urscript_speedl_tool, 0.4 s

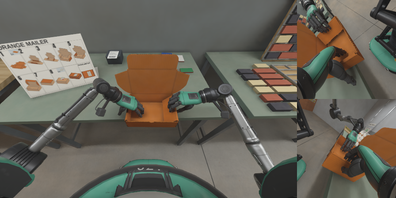R 131 437 264, -43 90 1, -90 -43 1, 23, tips 15 27 124, 21 66 125, 4 65 125, -12 66 122, -27 68 109. L -98 475 262, -10 99 2, -99 -10 0, 96, tips 15 12 123, 21 -105 125, 4 -107 125, -13 -107 121, -28 -104 102. Base. Head 0 48. Camera 1338, 0 79 61, 100 0 0

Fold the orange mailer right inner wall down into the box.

speedl(in_tool([-0.004, -0.018, 0.052, 0.63, 0.00, -0.01]), a=5) # right
rq_move(244) # right
set_thumb([0.002, 0.025, -0.005]) # right
set_index([0.000, -0.009, -0.003]) # right
set_middle([0.000, 0.006, 0.001]) # right
set_ring([0.000, -0.009, 0.000]) # right
set_little([0.000, -0.013, 0.000]) # right
speedl(in_tool([0.000, 0.000, 0.000, 0.00, 0.00, 0.00]), a=5) # left
rq_move(0) # left
set_thumb([0.000, 0.000, 0.000]) # left
set_index([0.000, 0.000, 0.000]) # left
set_middle([0.003, 0.000, -0.001]) # left
set_ring([0.000, 0.000, 0.000]) # left
set_little([0.000, 0.000, 0.000]) # left
set_base([0.000, 0.000, 0.000])
set_head([0.00, 0.00])
